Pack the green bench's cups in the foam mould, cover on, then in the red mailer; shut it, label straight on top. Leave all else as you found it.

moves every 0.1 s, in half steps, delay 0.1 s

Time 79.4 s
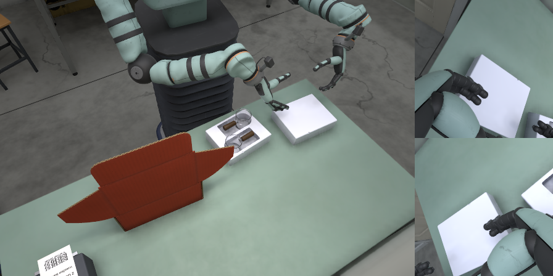C555 R559662406588529537499580441081t513490603i518589604m503590605e450647418 L588662420416528453453419536061t514497605i518423606m503424606e584643517

Lt545446476i504463481m501462492
Lt523436463m501459484
Lt494444464i502484488m501469482
Lt484465476i501492493
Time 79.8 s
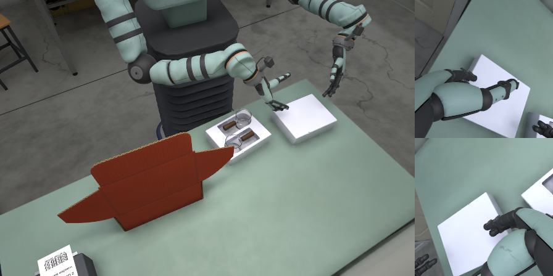C555 R559662406588529537499580441081t513490603i518589604m503590605e449647418 L588662420416528453453419536041t564437578i522387589m504382596e584643517

Lt490486490i501494494m500493493
Lt494495497
Rt502501500i500501500 Lt496498500
Rt523515502i501505498m500505499
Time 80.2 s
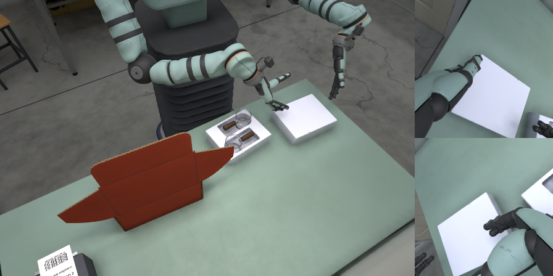C555 R559662406588529537499580441081t513490603i518589604m503590605e449647418 L588662420416528453453419536026t550414562i522380582m504372586e584643517

Rt545540494i502519490m500516497
Rt547564477i504527482m500525492
Rt521576462i504523482m500530484
Rt492563464m500519487
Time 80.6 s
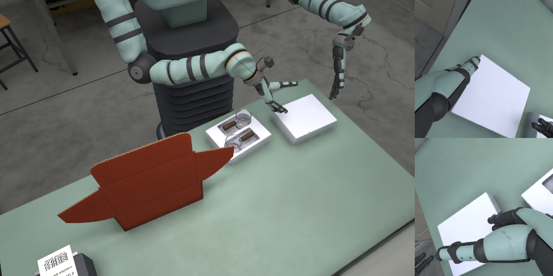C555 R559662406588529537499580441062t563536593i521610592m503610600e449647418 L588662420416528453453419536025t547413562i523380581m504372586e584643517

Rm500510492
Ri500504496m500506494
Rt491505499
R499506502m500503497 L495504502
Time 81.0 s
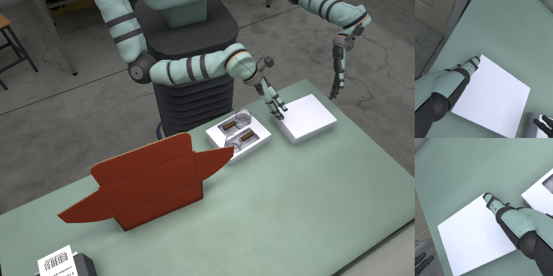C555 R559662406588529537499580441025t550586563i522620582m503626588e449647418 L588662420416528453453419536025t547413563i523380581m504372586e584643517

R507528504t498501500 L489526499
R511546505 L487544495
R506550505t500501499 L488548496
R504540505t501500499 L490540497
